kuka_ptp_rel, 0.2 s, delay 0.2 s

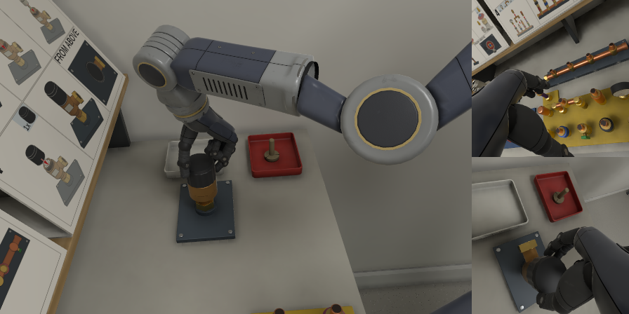R joints 17 57 48 44 -54 -97 114, 483 -526 119, 32 9 -94, -90 -29 -33, 52, tips 9 13 124, 25 79 125, 7 81 125, -10 42 56, -22 42 51. L joints -71 35 31 104 -40 -98 21, 425 -52 263, 0 0 -100, -100 0 0, 96, tips 15 12 123, 21 -106 124, 4 -106 125, -13 -107 122, -28 -104 102. Torso joints 673. Base. Camera 582 4 591, -23 -73 -65, -94 35 -6

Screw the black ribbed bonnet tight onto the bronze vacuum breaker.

R: PTP_REL {A1 0.02, A2 0.01, A3 -0.03, A4 -0.05, A5 0.02, A6 0.01, A7 0.03}
R: GRIP(37.4)
